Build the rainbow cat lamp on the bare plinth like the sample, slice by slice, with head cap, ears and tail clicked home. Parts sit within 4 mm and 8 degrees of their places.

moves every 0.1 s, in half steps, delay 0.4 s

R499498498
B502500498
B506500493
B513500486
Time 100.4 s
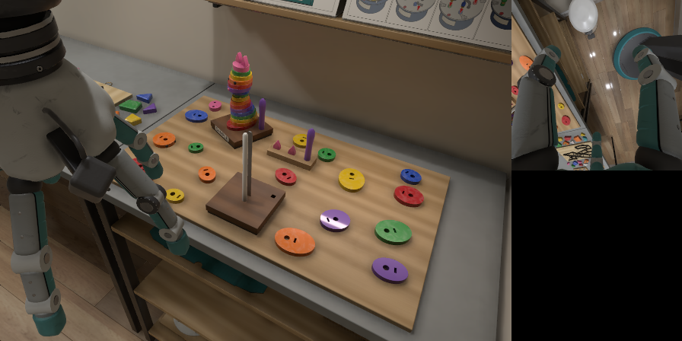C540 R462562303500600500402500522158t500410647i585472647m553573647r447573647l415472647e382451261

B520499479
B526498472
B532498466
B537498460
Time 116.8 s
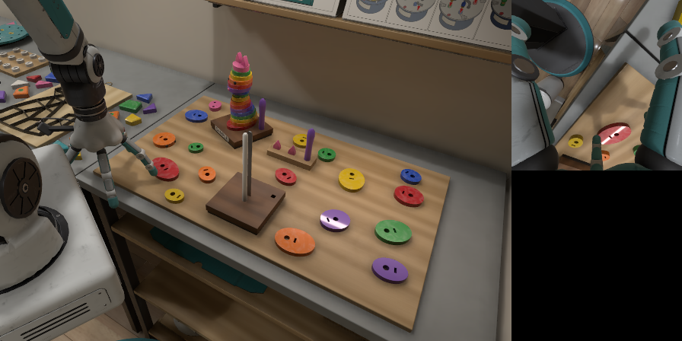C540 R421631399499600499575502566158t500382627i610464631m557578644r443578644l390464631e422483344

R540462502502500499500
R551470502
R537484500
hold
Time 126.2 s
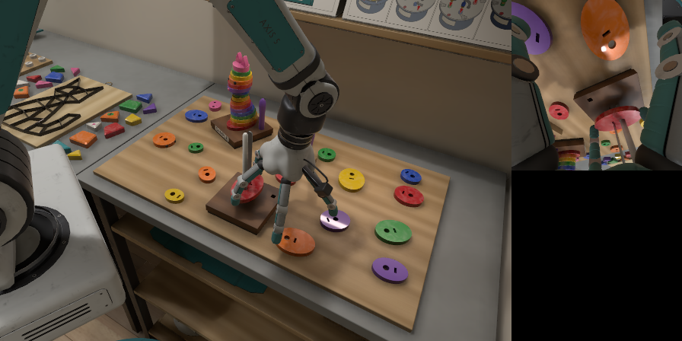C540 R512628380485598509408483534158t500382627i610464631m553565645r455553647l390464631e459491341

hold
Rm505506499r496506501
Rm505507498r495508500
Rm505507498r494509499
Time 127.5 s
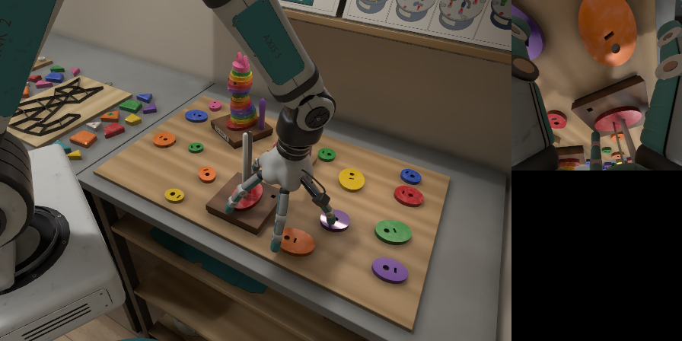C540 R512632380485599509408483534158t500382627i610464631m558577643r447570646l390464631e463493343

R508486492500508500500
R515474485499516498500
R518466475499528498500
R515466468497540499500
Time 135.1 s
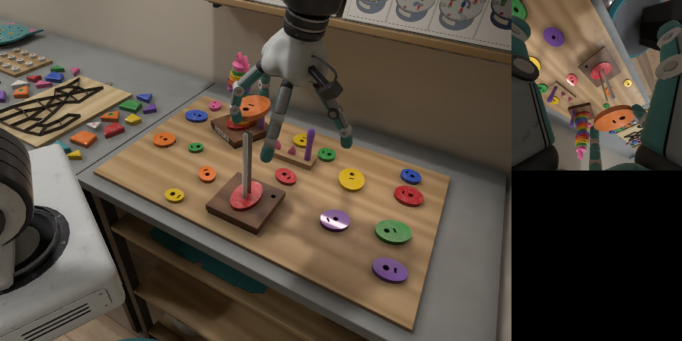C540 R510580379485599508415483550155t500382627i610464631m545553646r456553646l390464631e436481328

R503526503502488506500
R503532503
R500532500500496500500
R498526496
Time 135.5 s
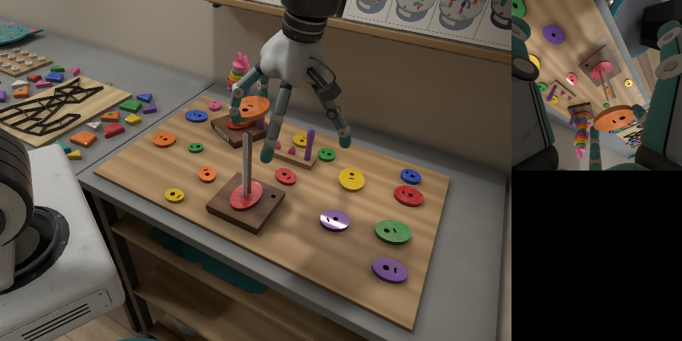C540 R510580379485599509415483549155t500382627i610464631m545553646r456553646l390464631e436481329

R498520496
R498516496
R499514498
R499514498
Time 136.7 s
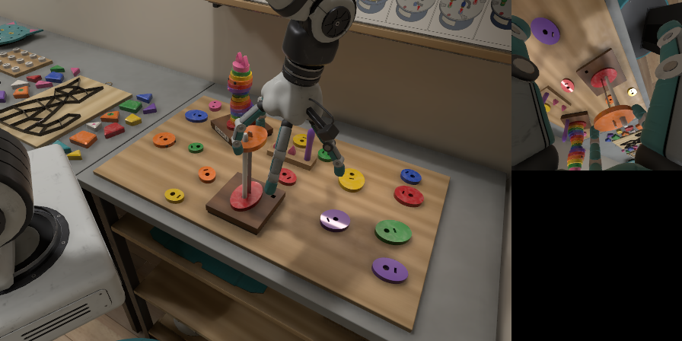C540 R511598380483598508412481544155t500382627i610464631m545553646r456553646l390464631e445484333

R499560498
R499548498
R499538498
R498528496
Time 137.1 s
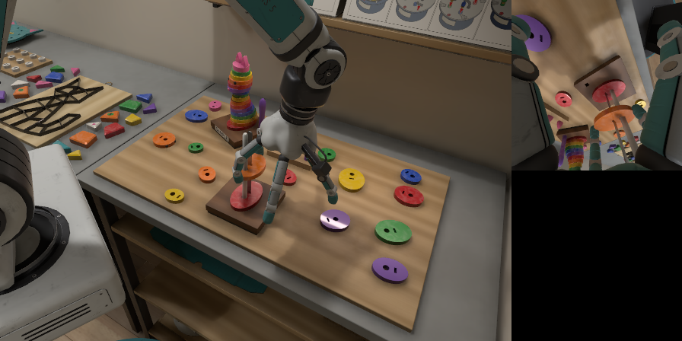C540 R511616380482598508412480544155t500382627i610464631m545553646r456553646l390464631e454488338

R499518498
R499508498
hold
hold
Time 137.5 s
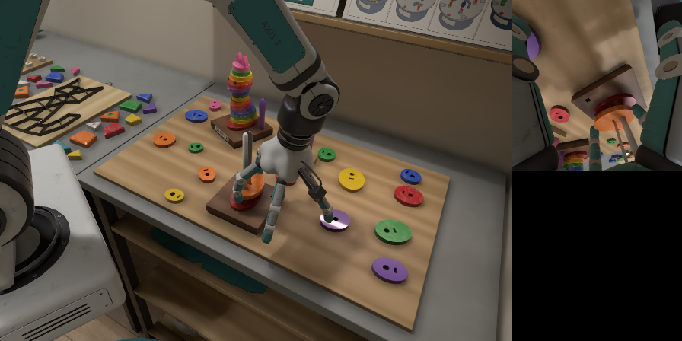C540 R511628380482598508412480544155t500382627i610464631m545553646r456553646l390464631e460492342

Rm503504501r497504501
Rm503504502r497504502
Rm502503502r498503502
Rm502503501r498503501
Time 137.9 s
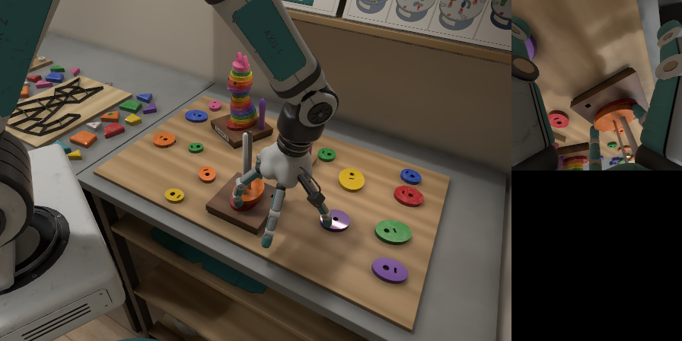C540 R511630380482598508412480544155t500382627i610464631m545553646r456553646l390464631e462493343

Rm502504501r496506500
Rm503505500r495507499
Rm504506500r495507499
Rm506508498r495507499
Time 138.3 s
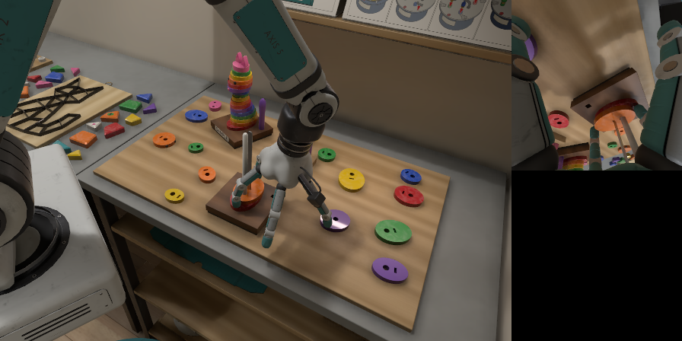C540 R511630380482598508412480544158t500382627i610464631m548557648r453557648l390464631e462493343

Rm507509497
Rm506508497
Rm500504499r501502499
Rm496501501r503502500
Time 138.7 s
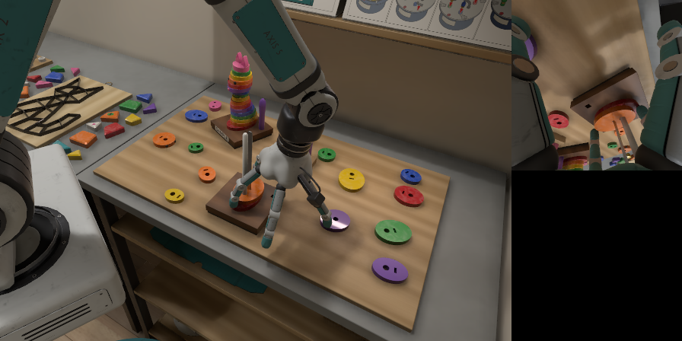C540 R511630380482598508412480544158t500382627i610464631m552563648r448564648l390464631e462493343

R501496497
R513484495m496500501r502502500
R527470493499498498500
R549460497499496498500
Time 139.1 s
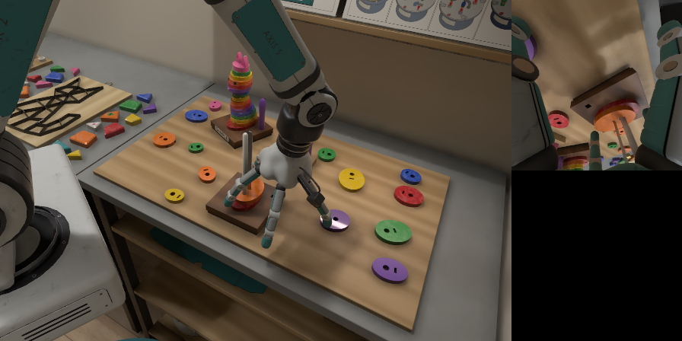C540 R511630380483598508412481544158t500382627i610464631m557571646r446568647l390464631e462493343

R567458504498494496500
R588464517498490494500
R599472528498488494500
R604482536497486493500
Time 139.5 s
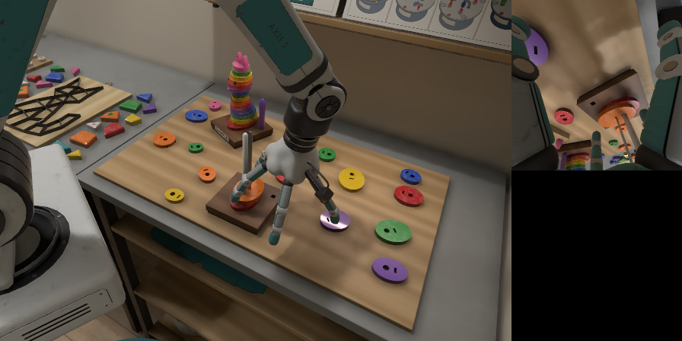C540 R515626380483598508412481543158t500382627i610464631m552571647r448571647l390464631e462492342

R604492540496484491500
R600506546499486492500
R597518548499486492500
R589526545499488492500
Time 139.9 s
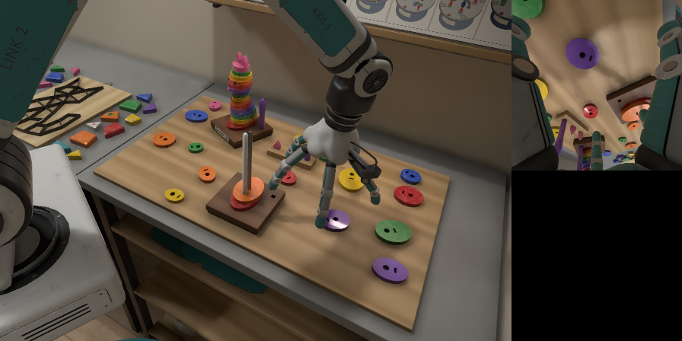C540 R535619384486599505408485536158t500382627i610464631m552571647r448571647l390464631e468496344

R581530542501490491500
R569530534501492493500
R555528527500494496500
R540526518
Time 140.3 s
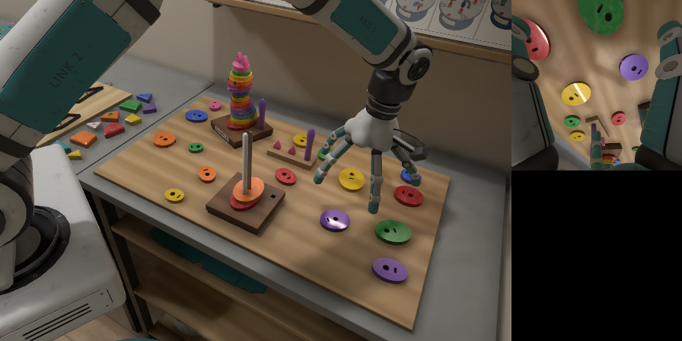C540 R557621394491600501404491526158t500382627i610464631m552571647r448571647l390464631e481510351

R524522511
R510512504
hold
R499498498
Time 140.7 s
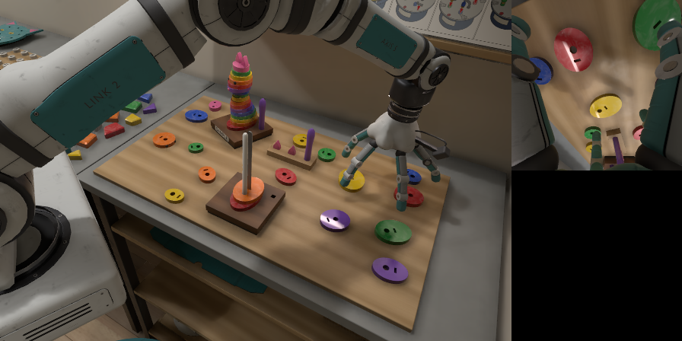C540 R571628401494600501402494521158t500382627i610464631m552571647r448571647l390464631e490525357

hold
R499502498
R498514496500504500500
R498524494500508500500
R498524494
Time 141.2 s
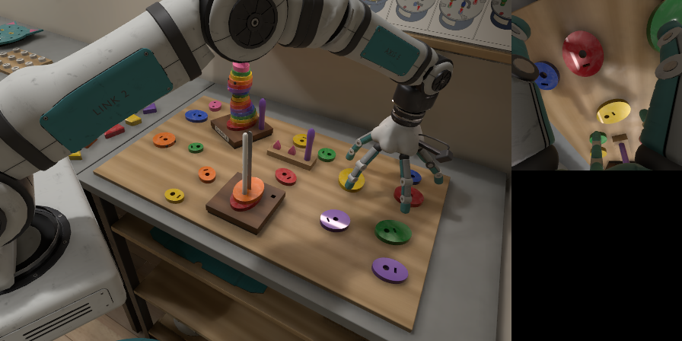C540 R574631403495600501402494521158t500382627i610464631m552571647r448571647l390464631e493531358

R498514496
R499508498
R499504498
R499502498
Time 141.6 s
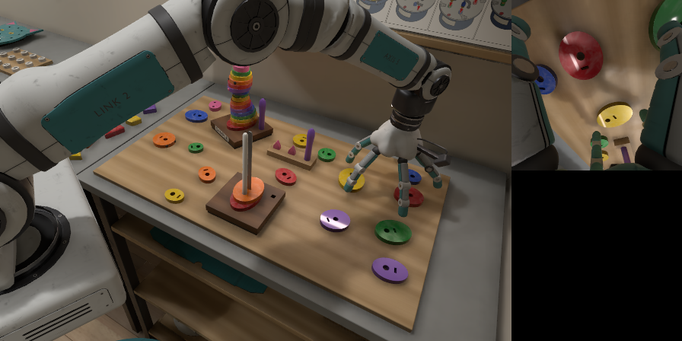C540 R574634402495600501403494524158t500382627i610464631m552571647r448571647l390464631e493532358

hold
hold
hold
Rm495494501r505493501
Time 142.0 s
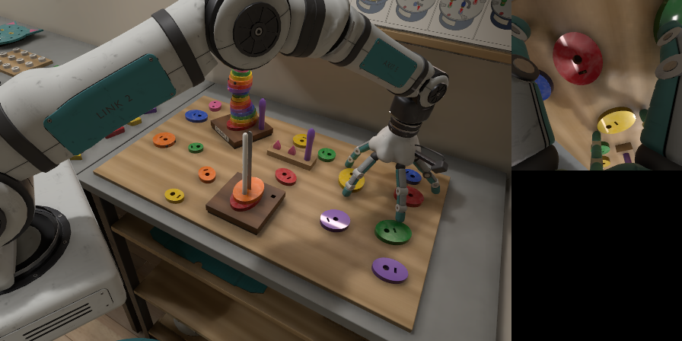C540 R574636402495600501403494524158t500382627i610464631m552571647r448571647l390464631e494533358

Rm495493501
Rm495493501r505493501
Rm495493501r507492501
Rm495493500r508490501
Rm495492500r509489501
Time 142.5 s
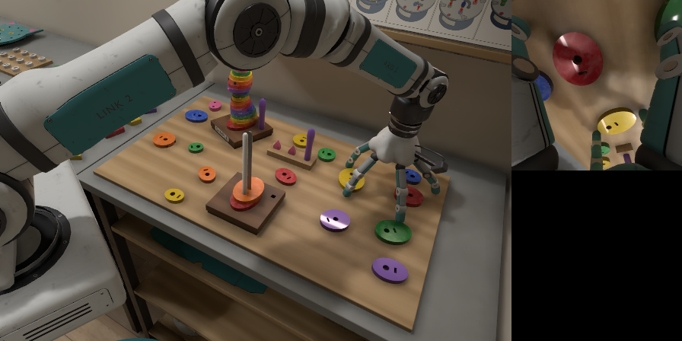C540 R574637402495600501403494524158t500382627i610464631m550569647r450568647l390464631e494533358

R499500498m494491500r510488501
Rm492491500r512487501
Rm489491500r513486501
Rm485492500r515486500
Rm481493499r517487500
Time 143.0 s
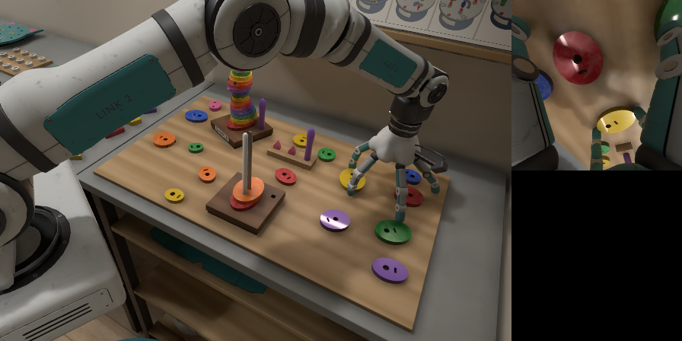C540 R573636402494600501403494524158t500382627i610464631m545560648r455560648l390464631e494533358

Rm478495499
R499498498499502498500m477495498
R497484497499504498500m477494498
R492468497499510498500m476493498
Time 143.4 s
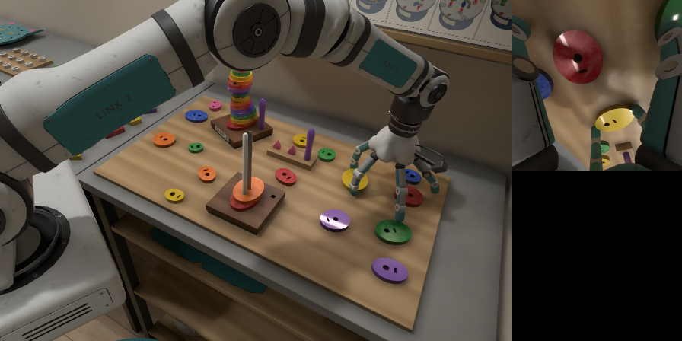C540 R573636402494600502403494524155t500382627i610464631m543553647r457555648l390464631e494533358

R483450496499520498500
R473442494500530500500
R465436493501542502500
R459436491501552502500
